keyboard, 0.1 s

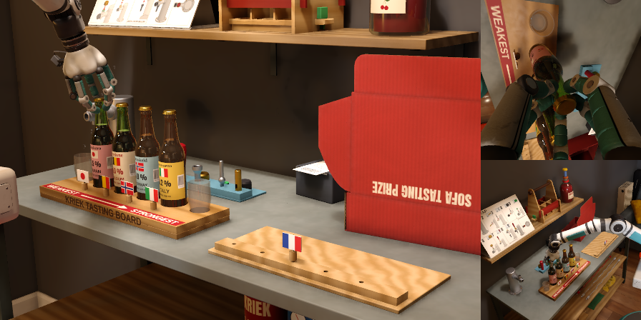R -348 278 1713, 24 95 20, 97 -23 -6, 22, tips 0 -19 147, 18 -6 147, 12 16 147, -11 15 147, -18 -6 146. Camera 510, -1 24 97, 100 2 0

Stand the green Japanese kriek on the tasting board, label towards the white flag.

> f1 x15
